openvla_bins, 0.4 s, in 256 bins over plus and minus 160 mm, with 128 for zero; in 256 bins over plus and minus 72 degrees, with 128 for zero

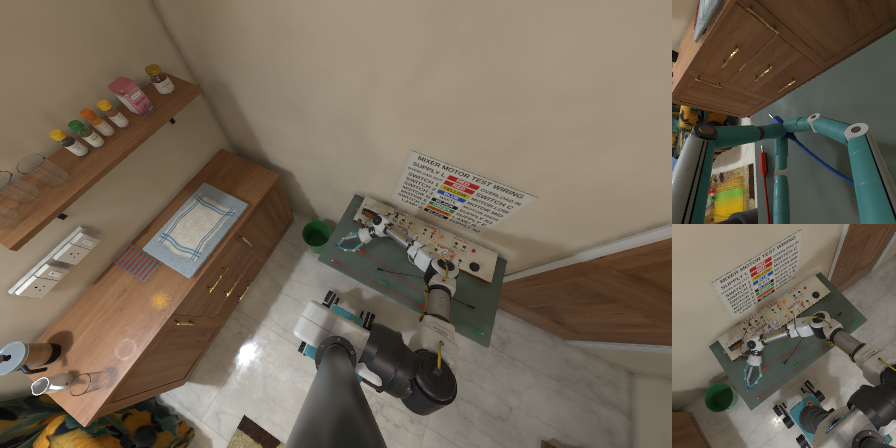R 20 117 1252, -79 35 50, 59 25 77, 1, tips 0 -4 195, 8 1 197, -8 1 197. Base. Camera 1992, 0 -42 -91

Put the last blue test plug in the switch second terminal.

206 130 95 137 149 116 17 128 128 128 128 128 128 129 129 127 128 128 128
